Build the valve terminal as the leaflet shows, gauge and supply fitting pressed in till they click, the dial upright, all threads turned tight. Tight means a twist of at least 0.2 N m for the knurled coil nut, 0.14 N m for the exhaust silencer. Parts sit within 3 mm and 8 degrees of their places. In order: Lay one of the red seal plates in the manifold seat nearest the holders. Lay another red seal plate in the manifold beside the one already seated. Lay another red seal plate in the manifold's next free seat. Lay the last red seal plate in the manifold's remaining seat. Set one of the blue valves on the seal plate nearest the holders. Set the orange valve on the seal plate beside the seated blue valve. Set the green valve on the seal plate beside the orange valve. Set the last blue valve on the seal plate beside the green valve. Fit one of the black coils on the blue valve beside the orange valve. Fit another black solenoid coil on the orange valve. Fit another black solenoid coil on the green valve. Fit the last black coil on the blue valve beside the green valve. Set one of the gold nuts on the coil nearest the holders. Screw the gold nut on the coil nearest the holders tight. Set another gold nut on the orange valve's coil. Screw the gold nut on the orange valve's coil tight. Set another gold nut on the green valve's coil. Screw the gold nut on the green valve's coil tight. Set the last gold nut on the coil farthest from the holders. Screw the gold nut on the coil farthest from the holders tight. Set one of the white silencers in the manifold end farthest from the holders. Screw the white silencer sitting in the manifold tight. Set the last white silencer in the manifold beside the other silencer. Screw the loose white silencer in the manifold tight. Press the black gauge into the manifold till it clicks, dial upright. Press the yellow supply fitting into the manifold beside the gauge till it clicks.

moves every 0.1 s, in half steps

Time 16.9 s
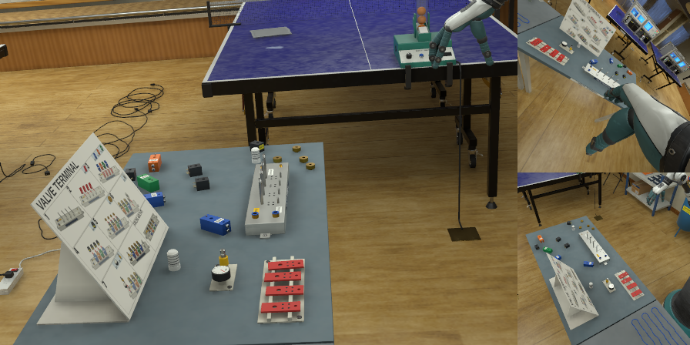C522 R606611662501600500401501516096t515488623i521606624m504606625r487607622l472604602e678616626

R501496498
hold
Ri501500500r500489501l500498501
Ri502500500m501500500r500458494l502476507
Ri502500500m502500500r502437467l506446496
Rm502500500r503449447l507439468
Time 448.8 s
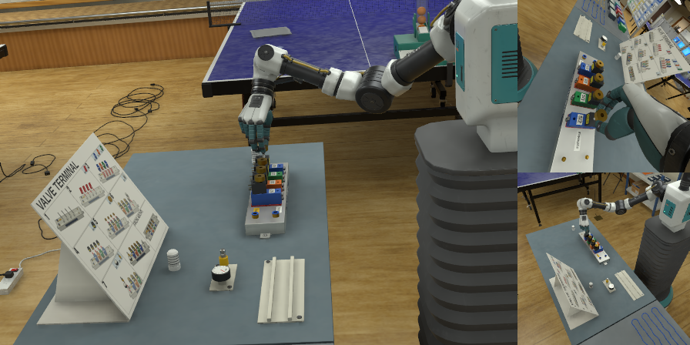C522 R489675726501600500460500408017t515531624i524564625m506563625r490543556l478541551e565638715

R500502500
R501504498502498501500
R503506497
R503506497500500500500
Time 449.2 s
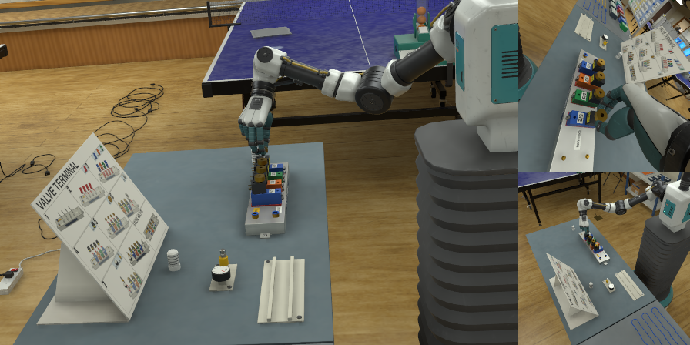C522 R489676726500600501461501408017t515531624i524564625m506563625r490543556l478541551e565638715

R504506499
R502506499500506500500
R502502499500534500500
R504500501500564500500
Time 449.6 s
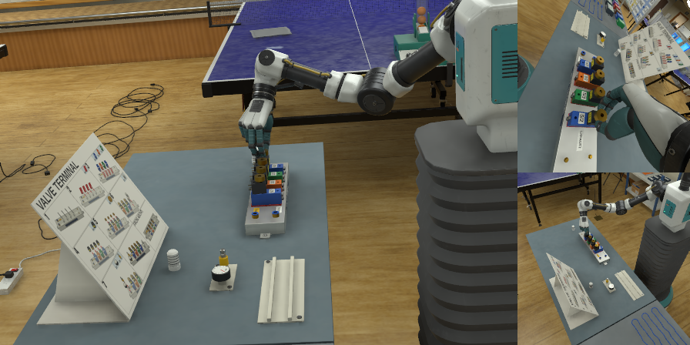C522 R489678726501600500452501412017t515531624i524564625m506562625r490543556l478541551e568640716

R504500501500580500500
R504498501500582500500
R506498498500582500500
R506498498501582502500
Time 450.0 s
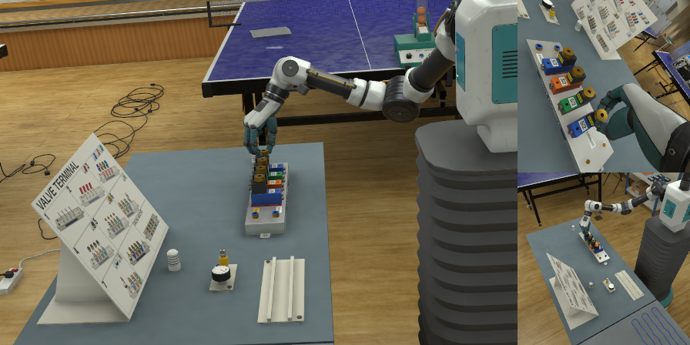C522 R489678726501600500411501454017t515531624i524564625m506563625r490543556l478541551e583648718

R506498498501582502500
R506498498500576500500
R504494499500550500500
R504490499t503519494i498487496
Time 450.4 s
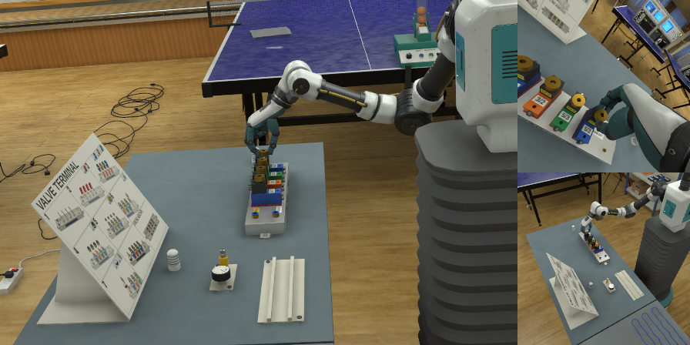C522 R489678726500600499400500501017t515531624i524565625m506563625r490543556l478541551e588655712

R504490499
R504490499
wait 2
Rt501509497i498493498m500495498
Rt500499500i500499500m500499500
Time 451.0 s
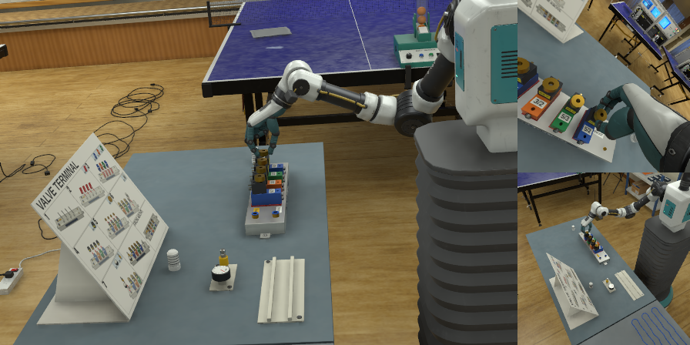C522 R489678726500600500400500505018t515531624i524565625m507563625r490543556l478541551e588655712

Rt500498500i500502500m500502500
Rt500496500i500504500m500504500
Rt500489500i500510499m500510499r500499502l500499501
Rt500485500i499516499m500517499r500498506l500498505
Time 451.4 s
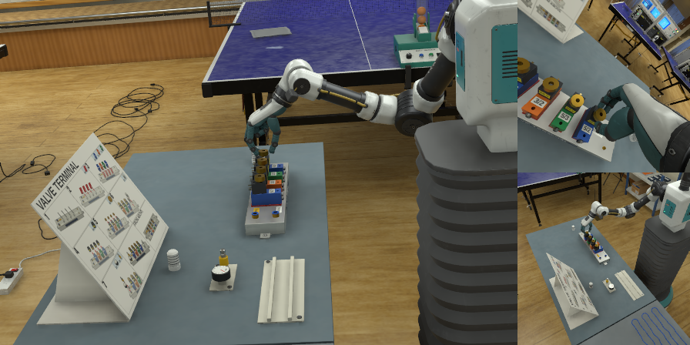C522 R490677726500600500400500505028t515526624i525571625m507569626r490543556l478541551e588655712

Ri499510500m500512500r500498506
Ri499503500m500505500r500497504
Rr500500504l501500502
hold
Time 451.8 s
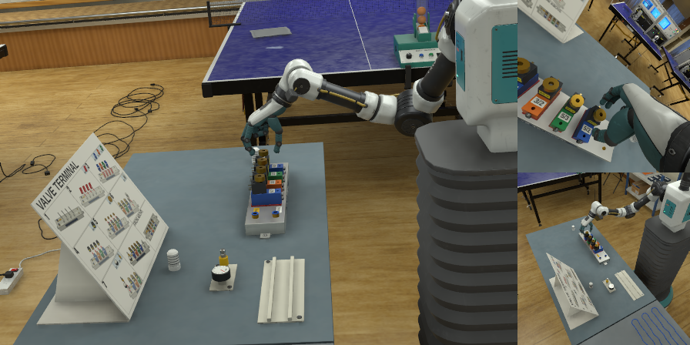C522 R490677726500600500400500505050t515515624i524580625m507580625r490539562l478539556e587655712

R495496497r500501503l501500502
R484498496r500500502l500500502
R475498490
R471498483l500500502
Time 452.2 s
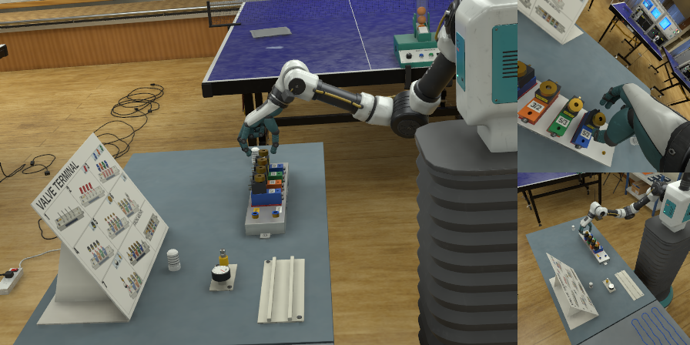C522 R486677726500600500400500505050t515514624i524579625m507580625r490540566l479539558e584655709

R471498483
R474496486
R476494494t500506500
R476494502t499510500
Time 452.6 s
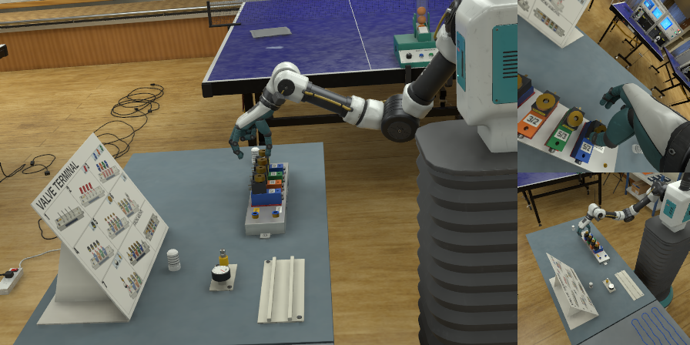C522 R481677723501600500400501505058t517506624i524579625m507580625r490540566l479539560e577655704

R478496510t497512500
R484496517502500501500t494514500
R494496522t492512499
R503496528t489510499
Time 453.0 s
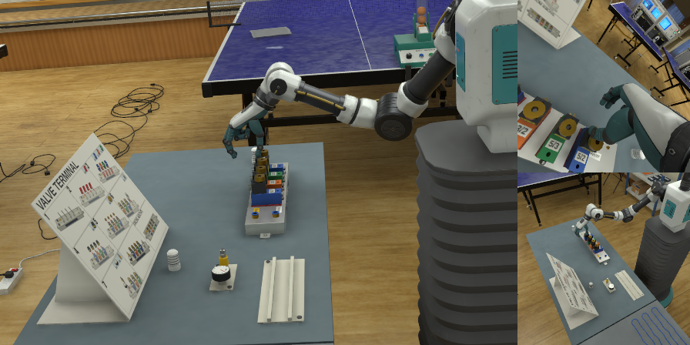C522 R477677724500600500400500505049t523516625i524579625m507580625r490540566l479539560e574653704

R514496523t489503499
R525498514t492497500
R528498503t496494501
R527498493t499492501
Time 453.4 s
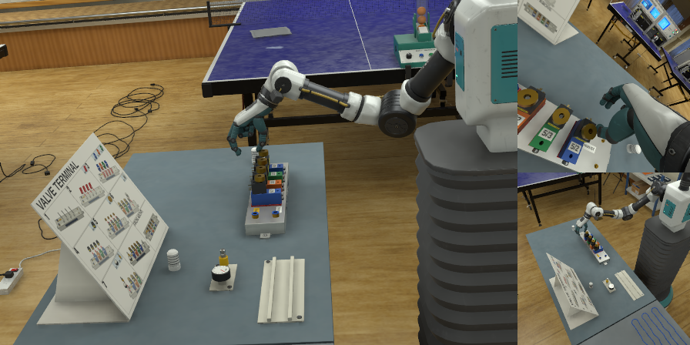C522 R480677729500600500400500505039t510525623i524579625m507580625r490540566l479539560e578653708

R523498486t502489501
R517498479t505489501
R508498477t507491501
R497496474t510495501
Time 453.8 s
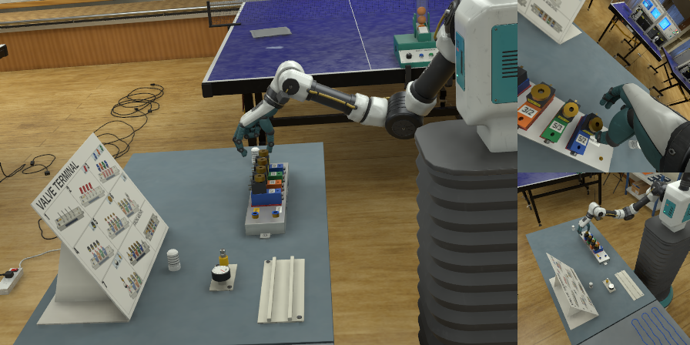C522 R484677726500600501400500505053t508512624i524579625m507580625r490540566l479539560e581655708

R487496476t510499501
R481496482t509502501
R477496492t507506500
R475496500t504509500
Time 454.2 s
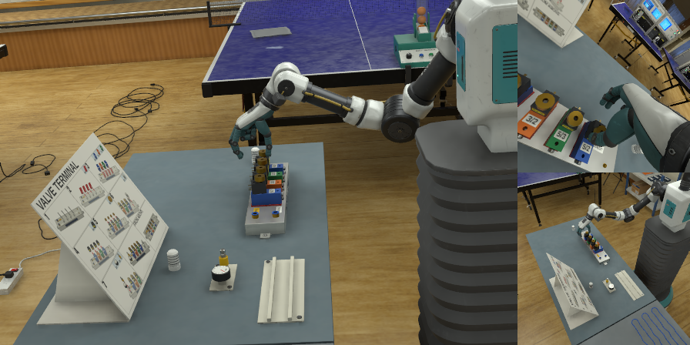C522 R481677723500600500400500505059t519505625i524579625m507580625r490540566l479539560e577655704

R479496508t501511500
R486496516t497512500
R494496522t494510500
R504496524t491507499
